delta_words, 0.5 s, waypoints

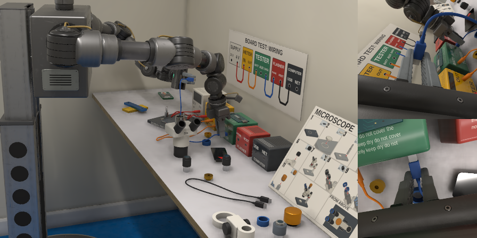R 188 670 1883, 16 98 6, 36 0 -93, 15. L 73 509 2098, 54 -8 -84, -11 98 -16, 15. Base. Camera 716, 1 31 95, 100 -3 0

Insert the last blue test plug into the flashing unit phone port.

R right 12 up 1 away 4 tipaway 0 close 15 L right 0 close 15 B500500499
